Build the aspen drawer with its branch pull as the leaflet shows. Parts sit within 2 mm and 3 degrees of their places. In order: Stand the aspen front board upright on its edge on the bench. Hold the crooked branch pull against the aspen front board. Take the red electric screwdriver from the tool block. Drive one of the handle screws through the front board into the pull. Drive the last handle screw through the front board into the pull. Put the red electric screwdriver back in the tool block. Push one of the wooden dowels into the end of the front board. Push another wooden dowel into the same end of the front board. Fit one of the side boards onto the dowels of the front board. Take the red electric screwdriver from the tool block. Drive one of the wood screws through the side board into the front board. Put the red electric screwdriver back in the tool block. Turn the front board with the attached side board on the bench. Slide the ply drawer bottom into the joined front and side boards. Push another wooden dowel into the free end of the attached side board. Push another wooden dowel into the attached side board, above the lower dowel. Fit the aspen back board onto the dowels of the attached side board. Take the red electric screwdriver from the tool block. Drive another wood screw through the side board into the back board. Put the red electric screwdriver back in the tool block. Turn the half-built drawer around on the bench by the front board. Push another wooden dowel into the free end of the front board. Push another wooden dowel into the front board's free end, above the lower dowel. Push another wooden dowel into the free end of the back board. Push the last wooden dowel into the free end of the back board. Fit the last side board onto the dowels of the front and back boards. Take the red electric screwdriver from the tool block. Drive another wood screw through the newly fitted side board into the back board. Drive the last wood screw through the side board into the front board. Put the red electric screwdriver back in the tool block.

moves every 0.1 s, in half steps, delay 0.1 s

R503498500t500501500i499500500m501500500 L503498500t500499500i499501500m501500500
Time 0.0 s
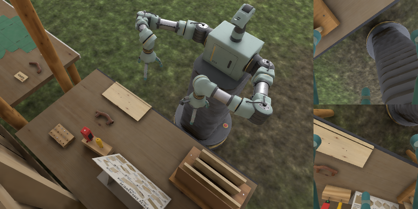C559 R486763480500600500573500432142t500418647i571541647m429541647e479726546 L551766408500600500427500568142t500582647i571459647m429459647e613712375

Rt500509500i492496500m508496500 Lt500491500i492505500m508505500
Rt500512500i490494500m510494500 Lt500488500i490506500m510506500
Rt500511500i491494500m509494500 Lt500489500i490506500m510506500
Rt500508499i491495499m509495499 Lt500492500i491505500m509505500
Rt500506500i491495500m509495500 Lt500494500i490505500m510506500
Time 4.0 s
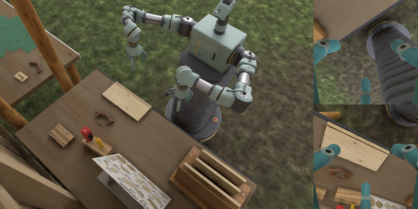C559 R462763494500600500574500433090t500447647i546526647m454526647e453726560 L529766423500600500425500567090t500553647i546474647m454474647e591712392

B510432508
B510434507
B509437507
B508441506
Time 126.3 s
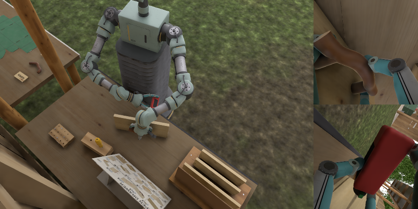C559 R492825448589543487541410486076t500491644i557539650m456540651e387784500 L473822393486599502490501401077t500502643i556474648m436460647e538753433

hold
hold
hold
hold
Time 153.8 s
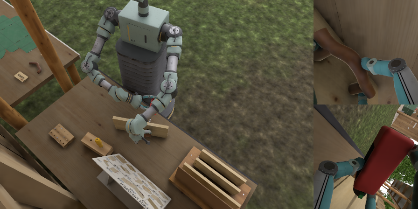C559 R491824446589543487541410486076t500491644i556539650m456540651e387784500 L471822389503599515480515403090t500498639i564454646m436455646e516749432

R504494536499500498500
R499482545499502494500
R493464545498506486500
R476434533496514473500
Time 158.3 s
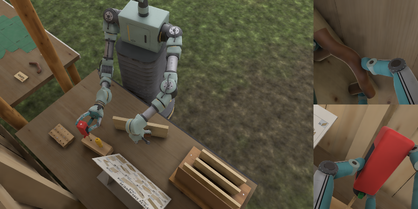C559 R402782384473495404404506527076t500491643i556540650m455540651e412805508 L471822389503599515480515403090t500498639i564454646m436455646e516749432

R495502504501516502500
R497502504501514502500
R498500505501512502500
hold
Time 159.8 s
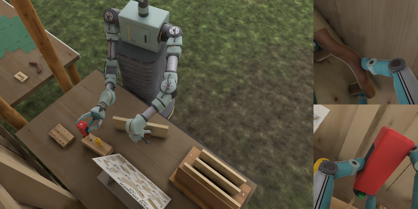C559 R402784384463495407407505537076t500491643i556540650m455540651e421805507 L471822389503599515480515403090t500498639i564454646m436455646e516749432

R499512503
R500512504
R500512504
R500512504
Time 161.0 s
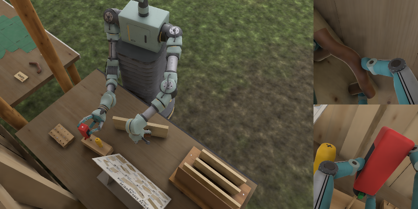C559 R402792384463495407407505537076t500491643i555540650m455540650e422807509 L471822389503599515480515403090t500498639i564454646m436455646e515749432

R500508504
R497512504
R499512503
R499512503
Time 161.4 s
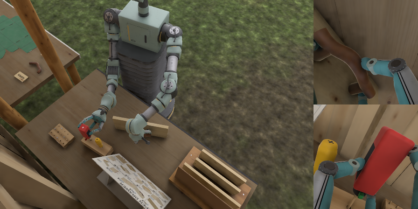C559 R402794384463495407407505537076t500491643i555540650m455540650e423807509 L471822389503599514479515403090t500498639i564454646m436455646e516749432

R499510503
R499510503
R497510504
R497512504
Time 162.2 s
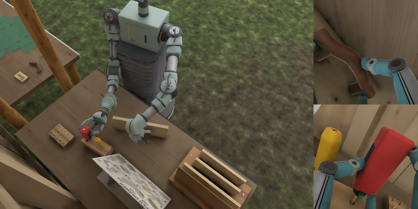C559 R402799384463495407407505537076t500491643i555540650m455540650e424808510 L471822389503599514480515403090t500498639i564454646m436455646e516749432

R499504503
Re508496494
hold
hold
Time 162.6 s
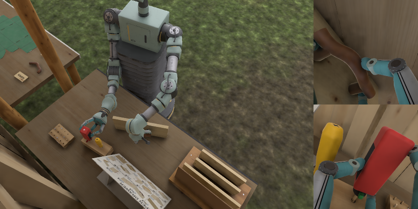C559 R402801384463495407407505537076t500491643i556540650m455541650e425808510 L471822389503599514480515403090t500498639i564454646m436455646e516749432

hold
hold
Rt500523483i496493503m508484502
Rt500493498i511506498m494504501
Rt500482496i513507497m496502502
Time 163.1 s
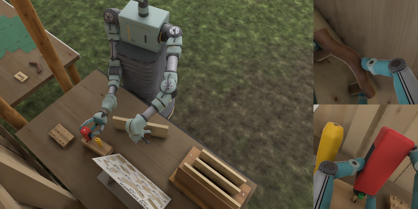C559 R402801384463495407407505537076t500491643i556541650m455541650e426808510 L471822389503599514480515403090t500498639i564454646m436455646e516749432

Rt500484494i517505494
R498496505t500478498i516506492m496500501
Rt500486503i510504495m493502500
Rt500492506i503502499m490504498
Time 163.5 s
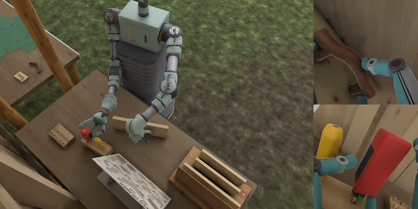C559 R402801384463494407407505537104t500474638i572548645m450544652e426808509 L471822389503599514479515403090t500498639i564454646m436455646e516749432

Rt500499505m487505495
Rt500499504i499497501m489499496
Rt500498503i500496500m486498495
Rt500497502i502496499m485499494
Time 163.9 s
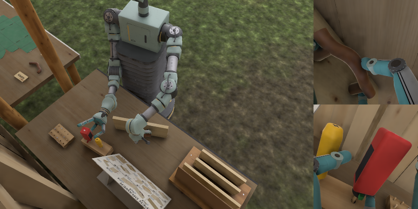C559 R402801384463494407407506537118t500466644i576550644m439547650e426808510 L471822389503599514480515403090t500498639i564454646m436455646e516749432

Ri502498499m482497493
Rm482497492
Rm483498492
Rm487505492 Lt500487489i504499500m499501501
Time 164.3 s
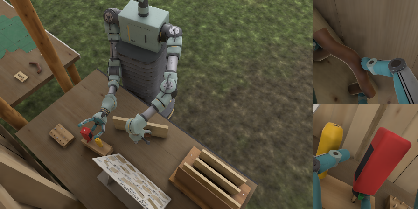C559 R402801384463494407407505537125t500463646i577546643m426540647e426808510 L471822389503599514479515403090t500498639i564454646m436455646e516749432

Ri500499500m495509495 Lt500515502i512493496m488493496
Rm498512495 Lt500516496i514493495m487494495
Rm496517491 Lt500516495i517495492m484496493
Ri501500500m495517490 Lt500524501i506501497m493500497
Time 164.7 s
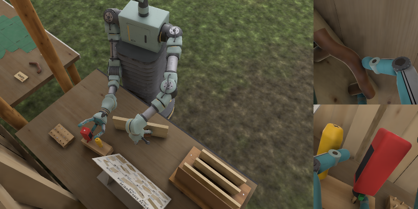C559 R402801384463494407407506537130t500463646i577546643m419545643e426808510 L470822389503599514479514403107t500507638i573448643m428449644e516749432

Rm496506495 Lt500524508i499505502m499504501
Rm490499494 Lt500519510i495507504m504507503
Rm489496495 Lt500509507i496506503m504506503
Li497504502m505508504
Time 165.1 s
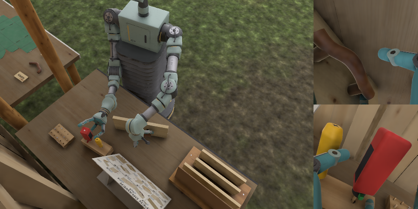C559 R402801384463494407407505537134t500463646i578546643m420554640e426808510 L470822389503599514479514403129t500533642i578451642m422451641e516749432

Rt500501500 Lm502503502
Lt500500501i500502501m500501501
hold
hold
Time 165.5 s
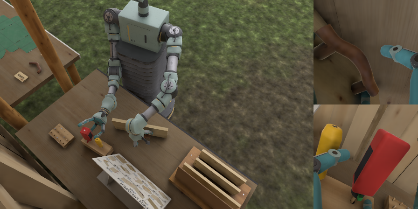C559 R401800384463494407407505537134t500464646i578546643m417553639e426808510 L470822389503599514479514403124t500535646i575455644m425456644e516749432

R498502505 L500492504m498499499
R500502509500500496500 L499486503m498498498
R500504518 L500476500m497498498
R504506527e495512518 L500468500m498498498
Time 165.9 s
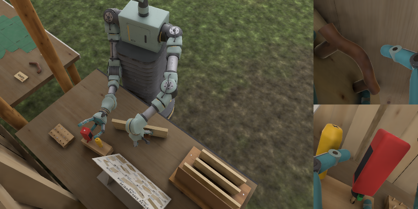C559 R401800384463494407407505537134t500464646i578546643m418552640e426808510 L470822388503599514479514403125t500535646i576456644m424456644e516749432

R510508540m492501494e498522529 L499456498
R509506538 L499452498m501500500
R507506530 L498460501m502500501
Lm502501501
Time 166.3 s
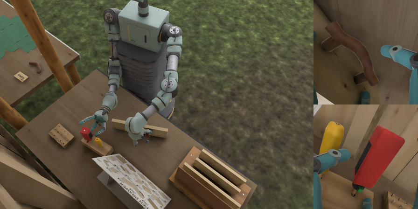C559 R403801389463494407407505536132t500464646i578546643m420550642e425810513 L470816388503599514479514403125t500535646i576456644m423455643e516746431

hold
hold
hold
L500496504m499499500
hold
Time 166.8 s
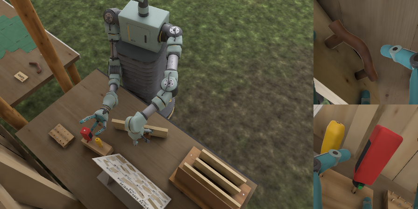C559 R403801390463494407407505536131t500464646i578546643m421550642e426811515 L470814387503599514479514403124t500535646i576456644m425457644e516744431

L501496506
L502496508
L501496511
L501496513
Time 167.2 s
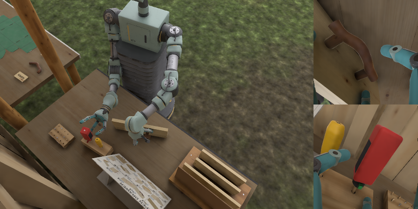C559 R403801390463494407407505536131t500464646i578546643m421550642e426811515 L470814388503599514479514403125t500535646i576456644m423456644e516744431

L502498514
L502498514
L502498514
L502498514
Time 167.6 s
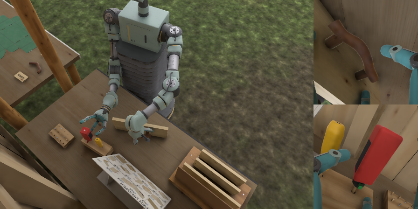C559 R403801390463494407407505536131t500464646i578546643m421550642e426811515 L471814389503599514479514403125t500535646i576456644m423456644e518744431

L501496513
L501496513
hold
hold
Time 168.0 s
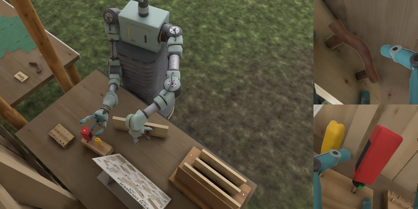C559 R403801390463494407407505536131t500464646i578546643m421550642e426811515 L471814391503599514479514403125t500535646i576456644m423456644e520744431

L501498506
hold
L500498504
Lm501500500
Lm501501500
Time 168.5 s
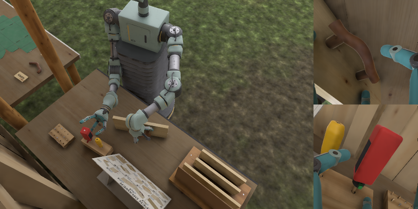C559 R403801390463494407407505536131t500464646i578546643m421550642e426811515 L471814391503599514479514403124t500535646i576456644m425456644e521744431

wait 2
Lm499500500
Re485496496 Lm499499500
Re471496496
R498500505e467496496 L500494504
R500496509e475498498 L499492503
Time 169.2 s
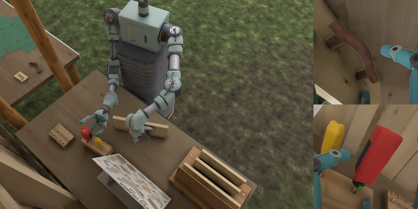C559 R403801390463494407407505536131t500464646i578546643m421550642e424811515 L471814391503599514479514403125t500535646i576456644m423456644e521744431

R501488513e485500500 L499486503
R506476517e493502503 L500476500
R507462523e494504507 L499464498
R508444527e494504507 L498444496
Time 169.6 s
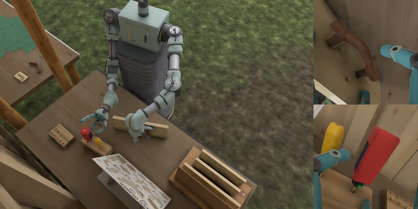C559 R403800391463494407407506537134t500464646i578546643m416550639e421812515 L471812391503599514479514403125t500535646i576456644m424456644e521744431

R510426531 L498426496
R512410534 L497410495
R512398536 L498406496
R512392539 L498416496
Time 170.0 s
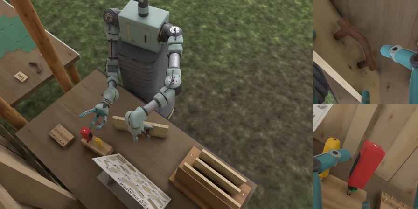C559 R405790395463495407407506537135t500464646i578546643m414551638e420813517 L471802390503599514479514403125t500535646i576456644m424456644e521738431

R506392541 L497436499
R490398549e481492491 L498460501
R466410560e462496500
R435424574e438502518
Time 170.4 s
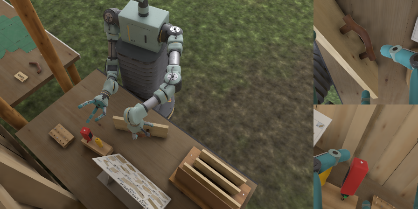C559 R406774401463495407407506537135t500464646i578546643m414551638e420812516 L471793389503599514479514403125t500535646i576456644m424456644e520731431

R414440589e421508535
R401452599e410510549
R403464600e411510555
R421472586e424508549
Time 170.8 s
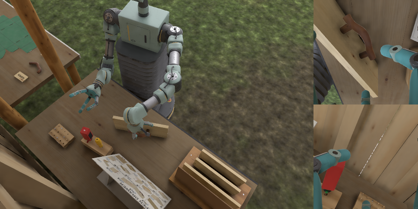C559 R393765413463495407407506537135t500464646i578546643m414551638e410813520 L471793389503599514479514403125t500535646i576456644m424456644e519731431

R442480565e444504537
Re468500522
R485492520
hold
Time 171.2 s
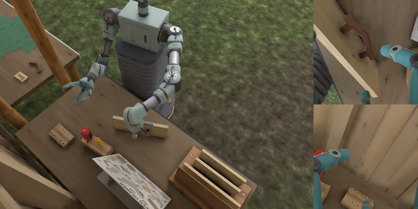C559 R385763423463495407407506537135t500464646i578546643m414551638e400814527 L471793389503599514479514403125t500535646i576456644m424456644e519731431

hold
R499498503
hold
B500500502
B501502511
B503506525
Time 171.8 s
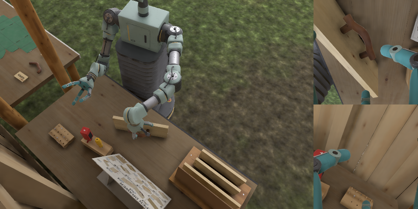C559 R385763423463495407407506536135t500464646i578546643m414551638e400814528 L471793389503599514480514403125t500535646i576456644m424456644e519731431

R503496501 B505510541
B506513554
B507515565
B508517574
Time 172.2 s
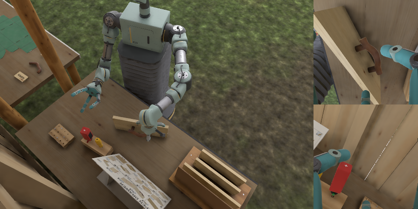C559 R403763409475495403403506525135t500464646i578546643m414551638e405814517 L493793385502599514491514401125t500535646i576456644m424456644e534731433

B508519579
B508519580
B508518577
B508517572
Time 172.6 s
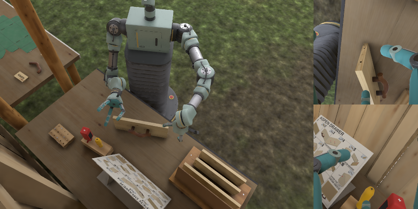C559 R442763390496495400400506504135t500464646i578546643m414551638e420814497 L535793386498599514513514402125t500535646i576456644m424456644e564731441

B507515564
L496496504500500500500 B506512552
B504509539
B503506523
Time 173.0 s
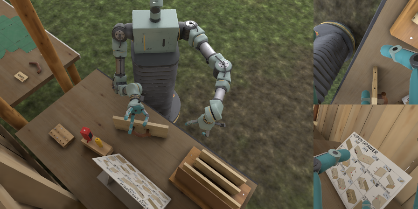C559 R475763381513495401401506487135t500464646i578546643m414551638e436814481 L567793393495599513529514405125t500535646i576456644m424456644e587731453

hold
hold
hold
hold
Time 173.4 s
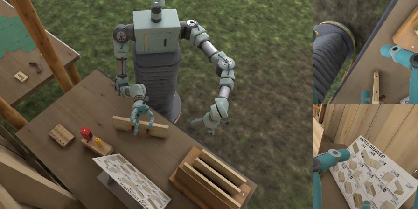C559 R480763380515495401401506484135t500464646i578546643m414551638e440814479 L571793395495599513532514406125t500535646i576456644m424456644e592731456

hold
hold
hold
hold
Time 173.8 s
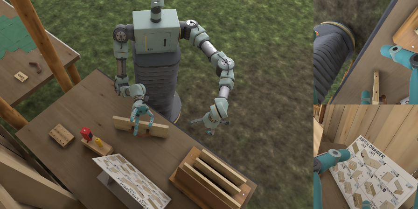C559 R480763380515495401401506484135t500464646i578546643m414551638e439814478 L572793395495599513532514406125t500535646i576456644m424456644e592731456

hold
R479498506504498502500t500475501i487492504m521487509
R457502512507496507500t500481501i482489504m525484509
R418506518517494512500t500484500e408486495
R385510527523492516500t500495499i490494500m511493500e368474497
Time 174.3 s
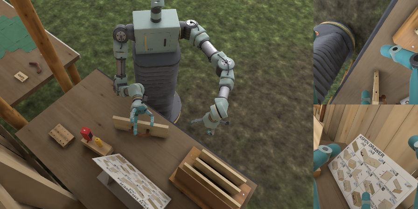C559 R477763381516497401401505483121t500446647i565538647m434538647e438814478 L572793395495599513532514406125t500535646i576456644m424456644e592731456

R358512532530490521500i491495499m509495499e335460502
R343516539532488523500t500494500i491495499m509495499e314444514
R337520542534488523500t500487500i490494500m510494500e304430527
R337522546534488523500i489494500m511494500e303418545
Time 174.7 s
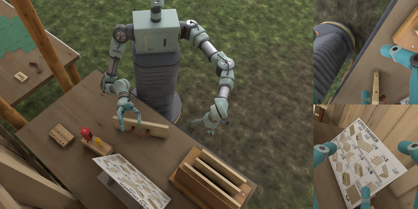C559 R457766385521513403402498479107t500440647i553531646m446531646e416810479 L571793395495599513532514406125t500535646i576456644m424456644e592731456

R339528549536488524500i489494500m511494500e309404562
R343530549536488524500i490494500m511494500e320394575
R343534549536490522500i490494500m511494500
R345538547538490522500i490494500m511494500
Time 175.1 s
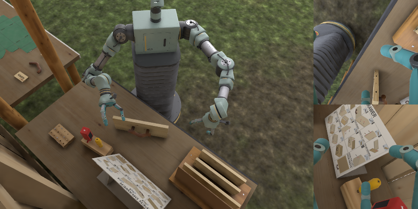C559 R433771392524532408405490472095t500430647i541524646m458524646e387797487 L571792395495599513532514406125t500535646i576456644m424456644e592731456

R345542545538490522500i490494500m510494500
R347548539540488524500i490494500m510494500e398376579
R348552535542488524500i490494500m510494500e422384563
R350558530544488524500i490494500m510494500e442392543
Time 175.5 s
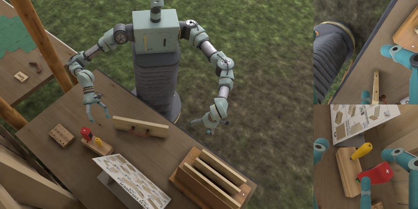C559 R409779399523553418408485464077t500430647i530517647m470518646e366779502 L571792395495599513532514406125t500535646i576456644m424456644e592731456

R351562524548488527500i490494500m510494500e458404518
R353568520549486529500i489494500m510494500
R356574518551484529500t500505500i495497500m505497500
R358580518551484529500t500526500i486492493m514492493
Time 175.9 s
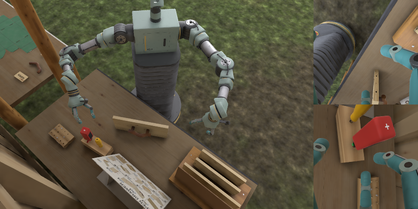C559 R387790402520573435413483454060t500430647i518511647m481511647e358764507 L571793395495599513532514406125t500535646i576456644m424456644e592731456

R361584521551484531500t500512500i497498500m503498500
R363588525551484531500t500514500i498499501m502499501
R369590527551482531500t500511499m498501503
R370592532551482531500
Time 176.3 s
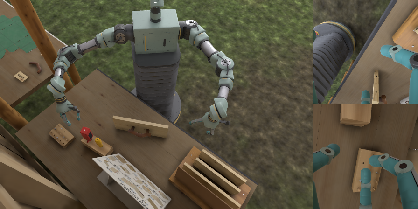C559 R365803405511590458420484443040t500448647i514508646m486508646e358759501 L571793395496599513532514406125t500535646i576456644m424456644e592731456

R374590534549482531500t500512500
R382586535545482531500t500512500
R405572531538486526500t500512500
R429554527530488521500t500512500
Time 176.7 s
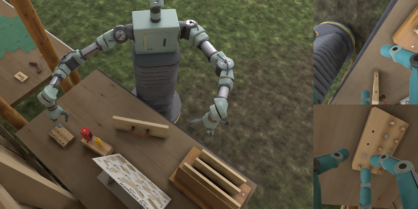C559 R346817410500598482428488432030t500464647i514508647m486508646e363763491 L571793395496599513532514406125t500535646i576456644m424456644e592731456

R458532518t500512500
Rt500512500
Rt500510499i495497498m505497498
Rt500520490i474485481m526485482
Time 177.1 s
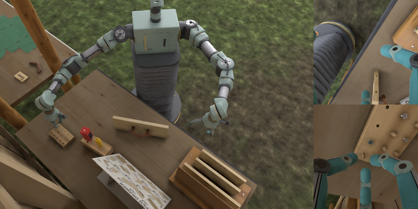C559 R338823413494600492431490428020t500479647i514508647m486508646e367765484 L571793395495599513532514406125t500535646i576456644m424456644e592731456

Rt500502500i501500500m499500500
Rt500508497i492496495m508496495
R502496502t500509497i488495493m512496493
Rt500498501i502502501m498502501
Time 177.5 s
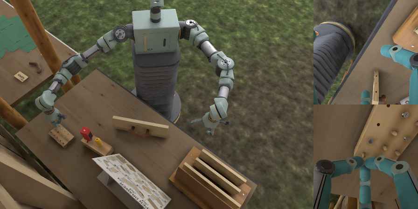C559 R338823413494600492431490428001t500488644i506503643m494503642e367765484 L571792395495599513532514406125t500535646i576456644m424456644e592731456

R502500502t500494503i505504504m495504504
R504504504500500502500t500496502i503503502m497503502
R504512504m499502501
R504518504t500509496i489494493m511494494
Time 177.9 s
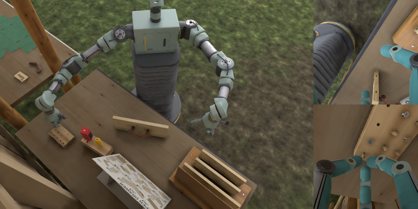C559 R338824413493599492431490428008t500485645i509505645m491505645e367765484 L571793395495599513532514406125t500535646i576456644m424456644e592731456

R504522502t500516491i480489486m519489486
R504522502t500517491i479488485m520488485
R504520502t500495504i507505504m493505504
R502516504t500494504
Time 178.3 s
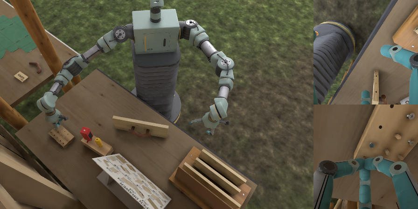C559 R338828413493599493432490428000t500491643i505502642m494502642e368767484 L571793395495599513532514406125t500535646i576456644m424456644e592731456

R502510504i508505504m492505504
R502506504m495503502
hold
Ri500501500
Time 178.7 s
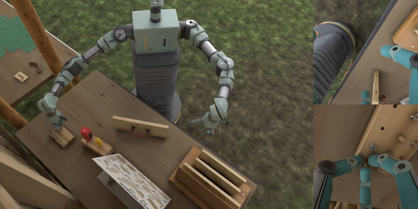C559 R338830413493599493431490428013t500486646i513507646m487507646e368768484 L571793395495599513532514406125t500535646i576456644m424456644e592731456

hold
Rm501500500
hold
hold
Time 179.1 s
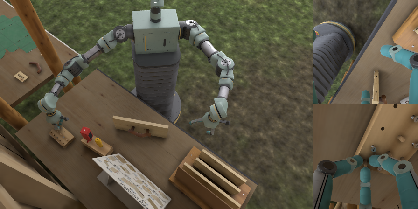C559 R338830413493599493431490428013t500486646i513507646m487507646e368768483 L571793395495599513532514406125t500535646i576456644m424456644e592731456

Rt500499501
R502500502t500504500i496498500m504498500
hold
R502502502t500505500i496498500m504498500
